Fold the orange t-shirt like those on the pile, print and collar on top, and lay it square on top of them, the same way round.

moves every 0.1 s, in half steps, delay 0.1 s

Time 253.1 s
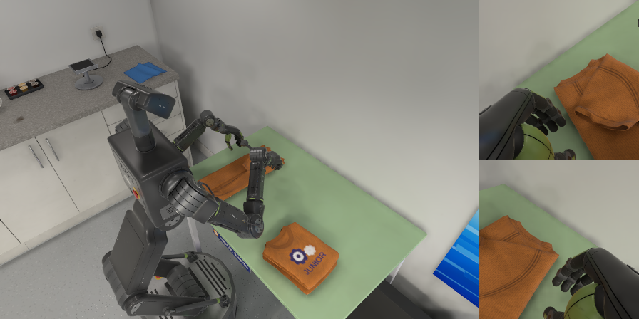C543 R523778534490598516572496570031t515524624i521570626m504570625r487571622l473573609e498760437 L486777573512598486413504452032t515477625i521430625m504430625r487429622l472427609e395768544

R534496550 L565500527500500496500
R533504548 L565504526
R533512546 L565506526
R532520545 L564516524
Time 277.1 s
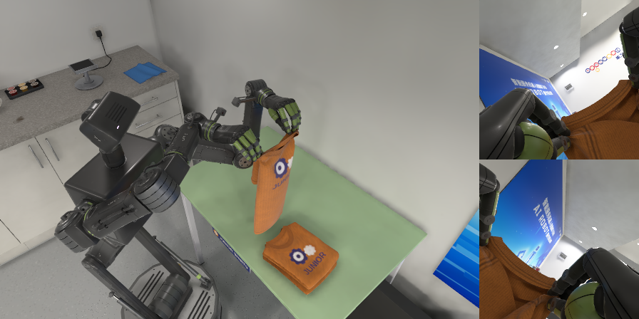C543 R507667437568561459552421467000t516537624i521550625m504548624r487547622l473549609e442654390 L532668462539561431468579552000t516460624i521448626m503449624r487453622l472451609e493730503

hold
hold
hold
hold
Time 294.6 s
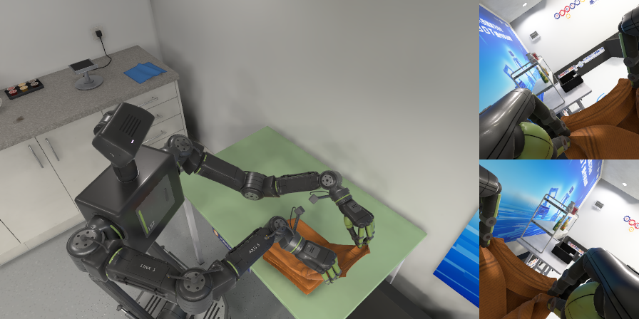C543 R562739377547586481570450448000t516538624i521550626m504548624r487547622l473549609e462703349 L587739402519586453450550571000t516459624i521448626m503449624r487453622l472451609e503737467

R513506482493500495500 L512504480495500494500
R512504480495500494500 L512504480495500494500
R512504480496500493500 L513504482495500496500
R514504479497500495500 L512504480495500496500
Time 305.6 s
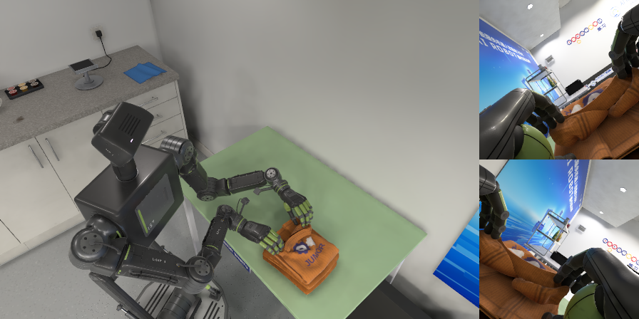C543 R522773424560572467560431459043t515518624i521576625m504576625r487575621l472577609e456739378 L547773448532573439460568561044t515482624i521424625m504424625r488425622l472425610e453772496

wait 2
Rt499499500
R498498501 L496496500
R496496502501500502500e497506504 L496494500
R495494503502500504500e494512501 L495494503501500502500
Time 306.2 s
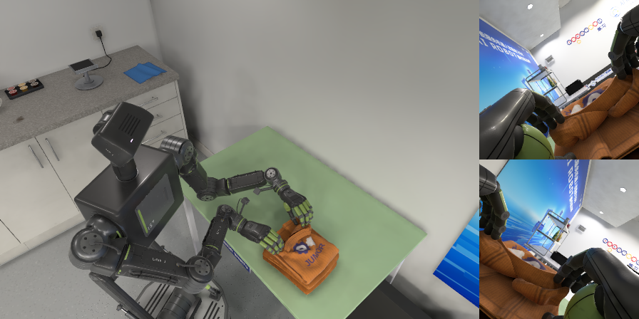C543 R522773424560573467560431459042t515518624i521575625m504575626r487575621l472577609e456739378 L547773449532573439460568561042t515481624i521425625m504425625r488424622l472422609e452772496

R493494504504500503500e492512502 L493492504502500504500
R490492507504500503500 L490490507505500504500
R488490508505500504500t501500500 L488490508506500504500
R488488511508500507500e505492502 L487490509507500505500
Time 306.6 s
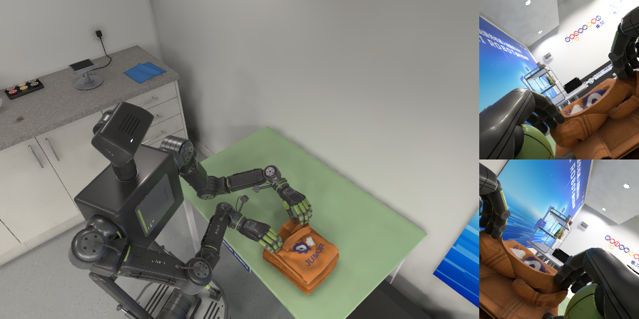C543 R521772425558575468562434457042t515518624i521575625m504575626r487575621l472577609e454741378 L546772450530575441458566563042t515481624i521425625m504425625r488424622l472422609e452772498

R488484511509500509500t500501500 L488484511509500509500
R488480511510500511500 L488480511510500511500
R488474508513500512500 L488474508511500512500
R491468505514500511500 L493466504514500513500
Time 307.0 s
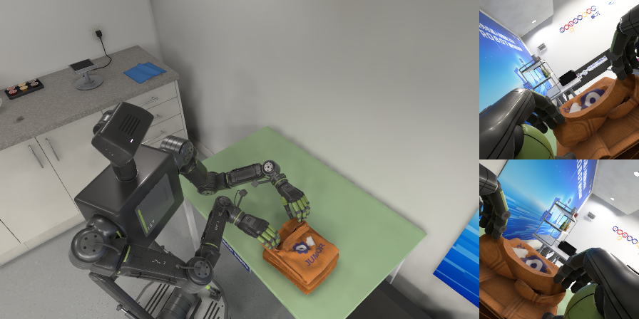C543 R518769428552581474566442452041t515519624i521575625m504575626r487575621l472577609e455740378 L543769453524581447454558567042t515481624i521425625m504425625r488424622l472422609e453770502

R496462500515500512500 L497460499516500514500
R500464496514500513500 L500462496514500513500
R502470495511500512500 L502470495512500510500
R503472492510500511500 L504472494512500510500
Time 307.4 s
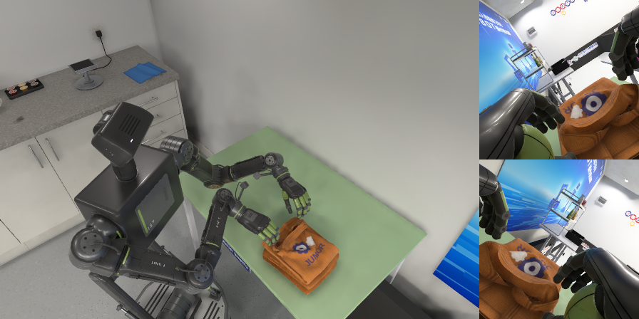C543 R518762428544588483571455447041t515519624i521575625m504575626r487575621l472577609e456738376 L543762453516588456448546572042t515481624i521425625m504425625r488424622l472422609e460766508

R505468488512500510500e511478486 L504468489511502512500e546480501
R508468485513500512500e517466480 L506466486513502512500
R511468486514500513500e519462479 L510468484513500512500
R512470485514500513500e516462478 L514470484514498513500
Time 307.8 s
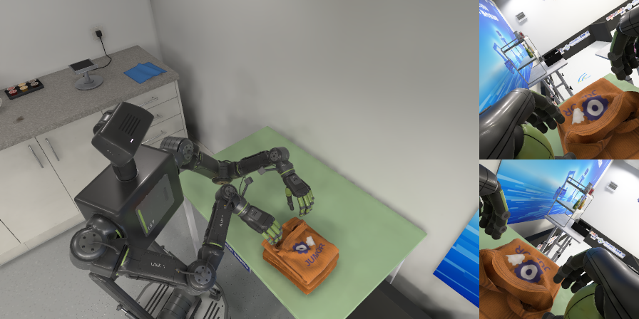C543 R519756426536593491575466443041t515519624i521575625m504575626r487575621l472577609e459734373 L544756451507593464446534577042t515481624i521425625m504425625r488424622l472422609e469761509

R513472482514500513500e515462477 L515470481514500513500
R516472478514500513500e511462474 L516470478513500512500
R519476475513500512500e511462472 L518476478513500512500
R519478475513500512500e507466474 L520478477513500512500
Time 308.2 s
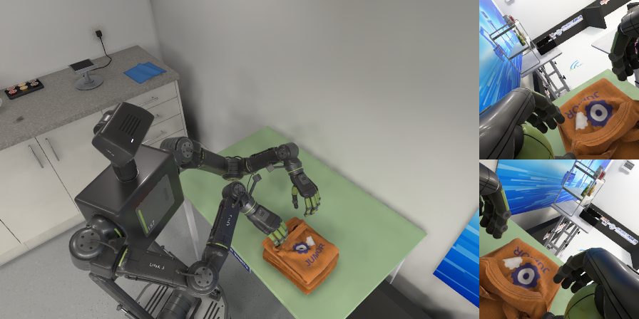C543 R523751423526597501578480441041t515519624i521575625m504575626r487575621l472577609e462725367 L548751447498596474442520579042t515481624i521425625m504425625r488424622l472422609e481754507

R516482478512500510500e505474479 L518482478510500511500
R512486485507500505500e503484487 L511484486507500505500
R504492494e503490496
Re500498500 L497496499
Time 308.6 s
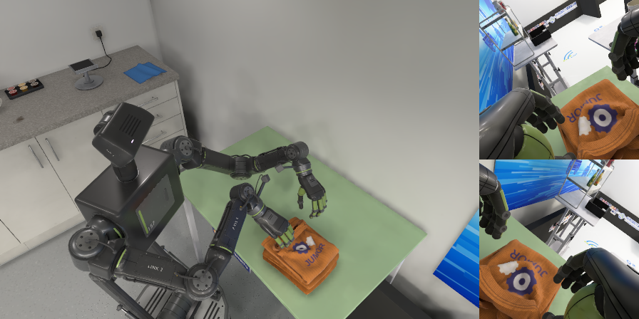C543 R527748419520598508579489439041t515519624i521575625m504575626r487575621l472577609e463720363 L552748444491598481441511580042t515481624i521425625m504425625r488424622l472422609e490748503

R496498500500500500500
L496496497500500500500
hold
hold
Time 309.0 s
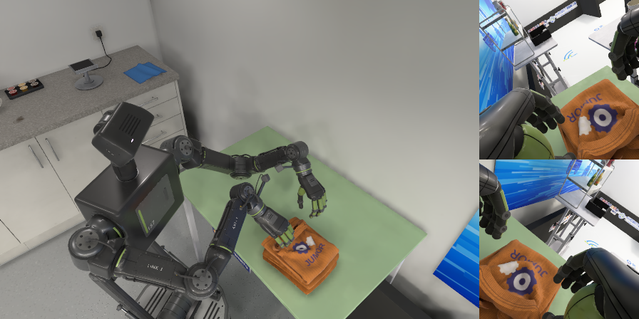C543 R526748419519598508579489439041t515519624i521575625m504575626r487575621l472577609e463719363 L551748444491598481441511580042t515481624i521425625m504425625r488424622l472422609e490747502

L497498499
Rt500494500i500506500m500506500r500506500l500506500 Lt500507500i500494500m500494500r500494500l500494500
R497502499501498502500t500482500i500518500m500518500r500517500l500514500e501494497 L497502499501502502500t500519500i500482500m500482500r500483500l501486499
R497506499502496504500t500477500i500522500m500522500r500520501l500518497e502490495 L497506499503504501500t500523500i500478500m500478500r500480500l501482497
R497512499505494504500i500517500r500518500e501494493 L497510499505506502500m500483500r500483500
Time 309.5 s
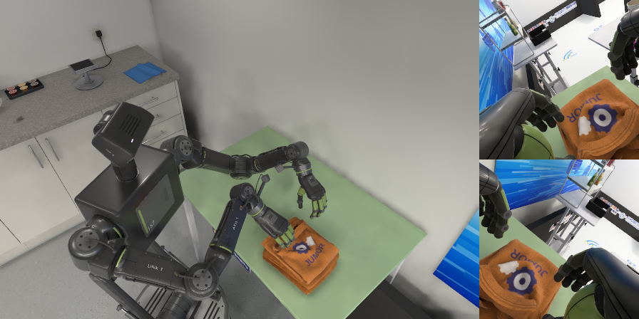C543 R526748419519598509579490440053t515513625i521581626m504581626r487582622l472584609e463719362 L551748444491598481442510581054t515487624i521418625m504419625r488418622l472416610e490747502

R498516501505492506500l500508497e499496489 L498514501507508505500l500492497
R498518501505492506500e500494491 L497516499507508505500
R498518501506492508500e499494489 L496518500509510504500
R498518501506490508500e499494489 L496516500509510504500
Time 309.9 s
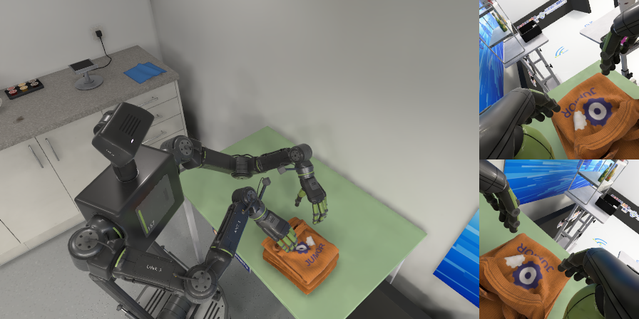C543 R526752420514598513583495444088t515495624i521598626m504598626r487599622l473596607e463718360 L551752444487598486446505584088t515505624i521402625m504402625r488401622l473402606e492746502

R497518499506490508500e499494489 L496516500509510504500
R496518500506490508500e498500492 L497518499507508505500
R496518502506490508500e499498494 L497518499507508505500
R498520501504492507500e500496496 L497518499509510504500
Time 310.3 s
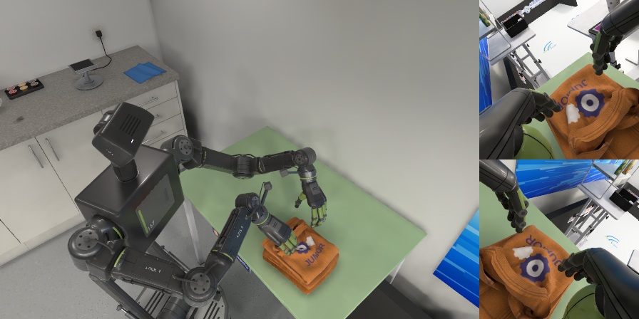C543 R526757420506598518587503450088t515495624i521598626m504598626r487599622l472597606e463717357 L551756444482598494452497588088t515505624i521402625m504402625r488401622l473402606e493745500

R500518500504492507500e500494496 L496518500509510504500
R498518501506490508500e499496494 L496518500509510504500
R496516502506490508500e499496494 L497514499506508504500
R496514500505494504500e501494497 L496512497505506502500
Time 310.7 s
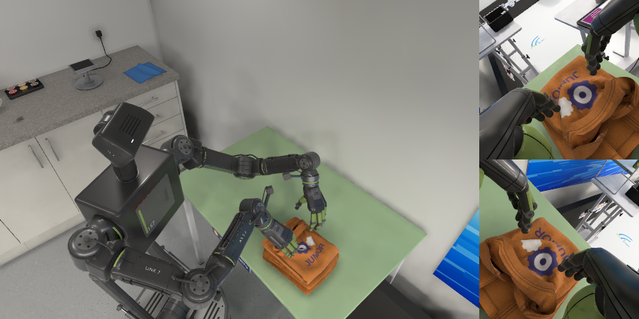C543 R526761421499598522590511457088t515495624i521598626m504598626r487599622l472597606e462716355 L551761445478598502459489591088t515505624i521402625m504402625r488401622l473402606e495744499

R497508499502496504500e503490501 L496508497504504503500
R497502499501498502500 L497502499503502501500
hold
R497498499
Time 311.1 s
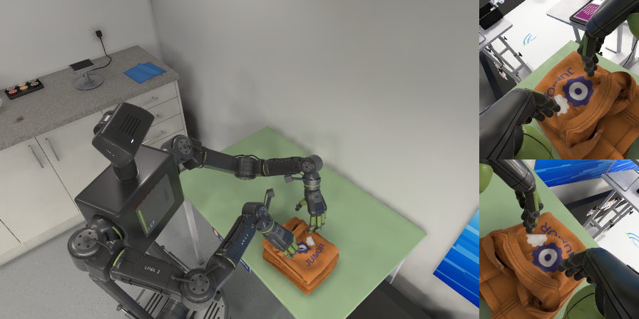C543 R526764421495597523591514460088t515495624i521598626m504598626r487599622l472597606e463714355 L551763445476597505463486592088t515505624i521402625m504402625r488401622l473402606e495743498

L497496499500500500500
L497498499
R497502499 L496502500
R496508500 L494506501
R493512504 L493512504
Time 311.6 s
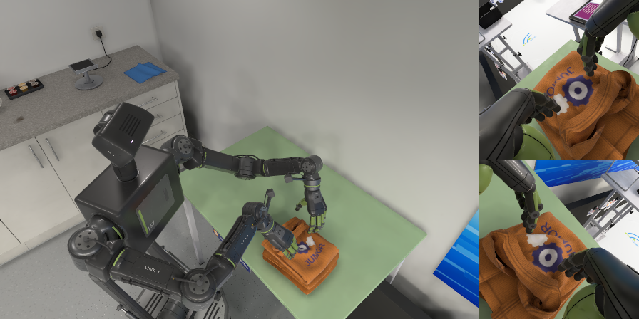C543 R526764421495597524591514460088t515495624i521598626m504598626r487599622l472597606e462715355 L551764445476597506463486592088t515505624i521402625m504402625r488401622l473402606e495744498

R492514506 L492516506
R488514511 L488514511
R481514516 L481512516
R476510519 L478508518
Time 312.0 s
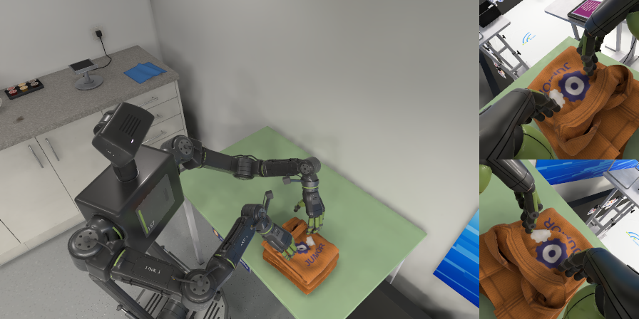C543 R525768423495597524591514460088t515495624i521598626m504598626r487599622l472597606e462717355 L549767447476597506463486592088t515505624i521402625m504402625r488401622l473402606e493745500

R476504519 L477504521
R477500521 L477500521
R477500521 L477500521
R474500520 L477500521
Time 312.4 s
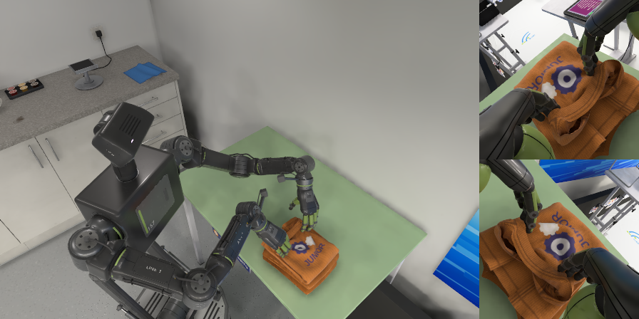C543 R520769427495597524591514460088t515495624i521598626m504598626r487599622l472597606e462719357 L545769451477597505463486592088t515505624i521402625m504402625r488401622l473402606e489747505

R476500519 L477500521
R477500521e504498512 L477500521
R474500520 L478498523
R476500519 L478498523
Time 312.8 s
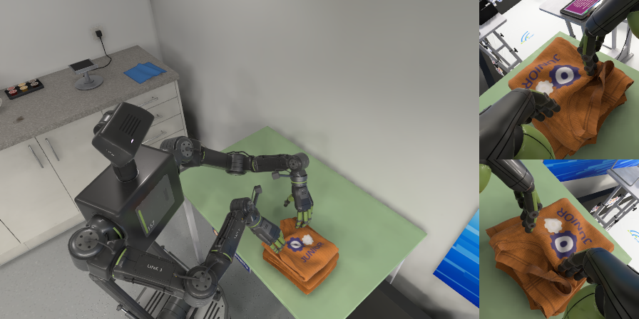C543 R515770432495597524591514460088t515495624i521598626m504598626r487599622l472597606e463719359 L540769456477597505463486592088t515505624i521402625m504402625r488401622l473402606e485749510

R476500519 L477500521
R477500521 L477500521
R475500522 L477498521
R475500522 L477500521
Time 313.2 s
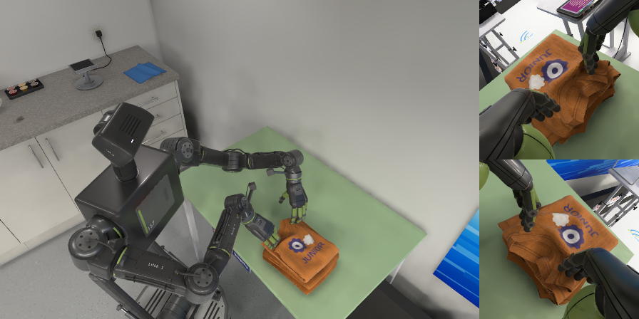C543 R511770436495597524591514460088t515495624i521598626m504598626r487599622l472597606e463720362 L536770461476597505463486592088t515505624i521402625m504402625r488401622l473402606e481749515

R476500519 L478500523
R476500519 L477498521
R477498521 L476498519
R477494521 L477496521
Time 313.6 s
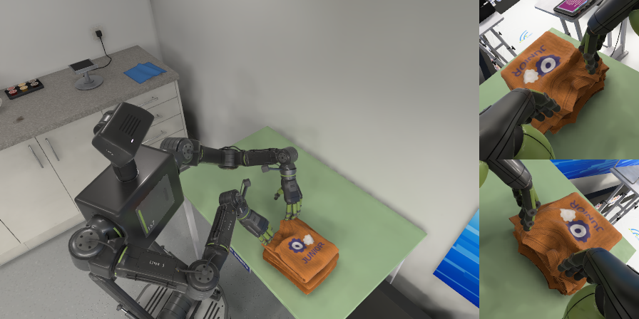C543 R506771441495597524591514460088t515495624i521598626m504598626r487599622l472597606e463722365 L531770466476597505463486592088t515505624i521402625m504402625r488401622l473402606e476749520

R479490520 L479490520
R483484515e505488513 L481482516
R487478509 L485478510
R492474502496504497500 L493474504498496496500
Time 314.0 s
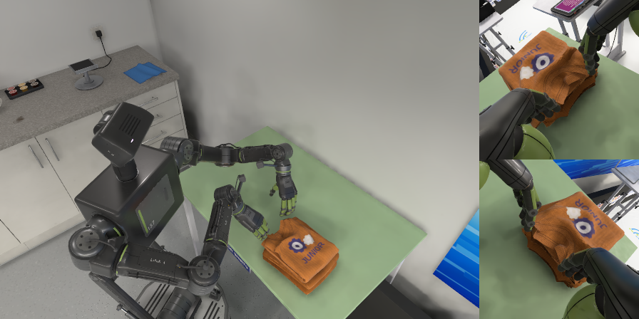C543 R502769446495597524591514460088t515495624i521598626m504598626r487599622l472597606e464721368 L527768470476597505463486592088t515505624i521402625m504402625r488401622l473402606e472749523

R495472498495506496500 L496472502495494496500
R496472497493506495500 L498472501495492494500
R497474499493508495500 L498474501495492494500
R497474499493508495500 L499474498495494494500
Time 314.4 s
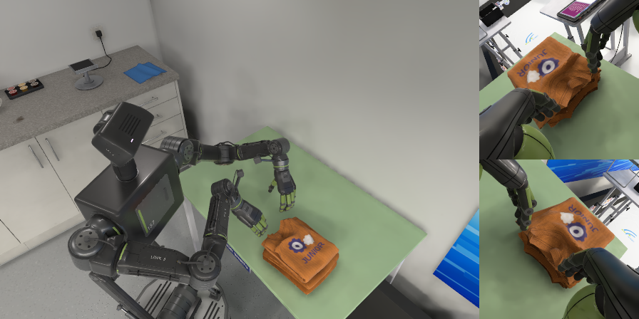C543 R501764446498598521589511457088t515495624i521598626m504598626r487599622l472597606e465718371 L526763471479598502459490590088t515505624i521402625m504402625r488401622l473402606e471748525

R498474496495506494500 L499474498495494494500
R500472496495506494500 L501472497495494494500
R500470496494506496500 L501470497495494494500
R501472493494504496500 L504470494495496496500
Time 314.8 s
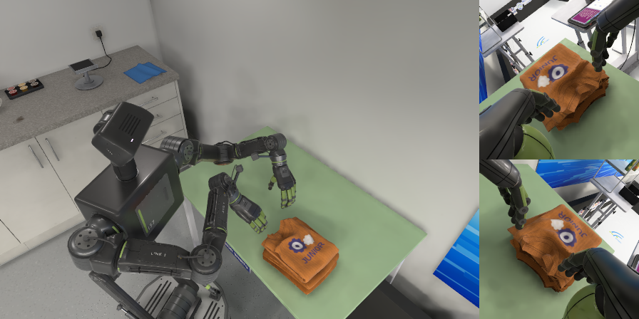C543 R501758445504599516587505451088t515495624i521598626m504598626r487599622l472597606e466715373 L527758471484599497454496589088t515505624i521402625m504402625r488401622l473402606e470748525

R505474488495502496500e507464501 L509472491495496496500
R509476487495502496500e507456496 L512476487495498496500
R513476482495502496500e504466495 L512476485497498495500
R512478480498502496500e502478490 L513478482498498496500
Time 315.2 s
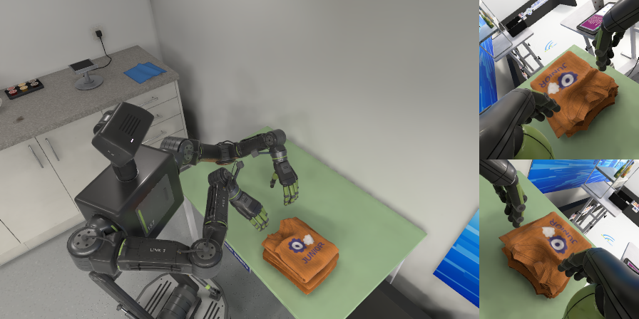C543 R503753443507599512586500449088t515495624i521598626m504598626r487599622l472597606e467708374 L529752469488599493451500587088t515505624i521402625m504402625r488401622l473402606e473747525

R512482480498502496500 L514482479496498497500e521498485
R515484481 L515482481e520500483
R517484480497500499500 L515484481
R516484478497502499500 L517484480499498498500
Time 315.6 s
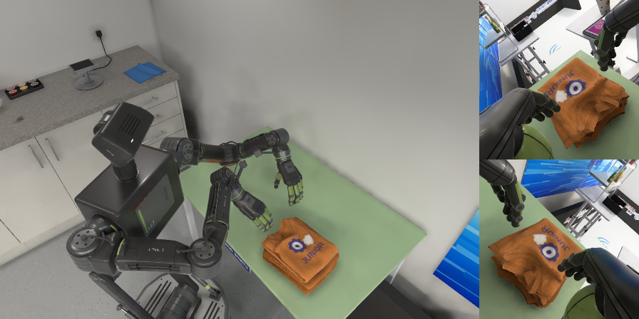C543 R507749439509599510585497448088t515495624i521598626m504598626r487599622l472597606e467704371 L533749465490599491450503587088t515505624i521402625m504402625r488401622l473402606e477746522

R514488479499502498500 L517488480498498496500
R513488482 L515490481
R512490483499500498500 L512490483
R509492487 L507490487
